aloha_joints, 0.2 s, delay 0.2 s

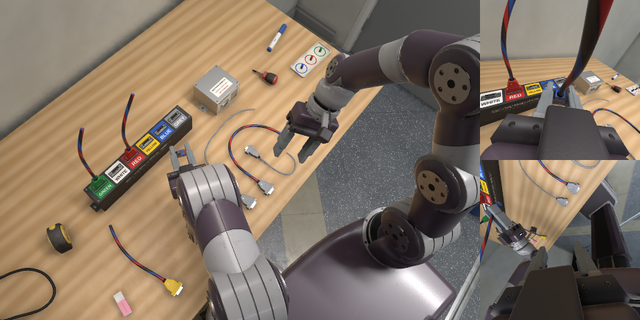R joints 14 15 7 127 35 48 -1, 339 -160 294, -7 46 -88, -67 -68 -30, 54. L joints -20 47 41 96 -3 -81 1, 539 7 178, 90 -37 -22, -38 -93 3, 27. Torso joints 846. Camera 185 221 1065, 25 -33 -91, -64 -76 10
[-0.341, 0.816, 0.708, 1.681, -0.051, -1.411, 0.025, 0.29, 0.248, 0.262, 0.126, 2.217, 0.618, 0.840, -0.020, 0.57, 0.846]

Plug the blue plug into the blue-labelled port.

[-0.500, 0.860, 0.553, 1.571, 0.418, -1.030, -0.034, 0.00, 0.249, 0.264, 0.126, 2.215, 0.616, 0.843, -0.022, 0.57, 0.846]
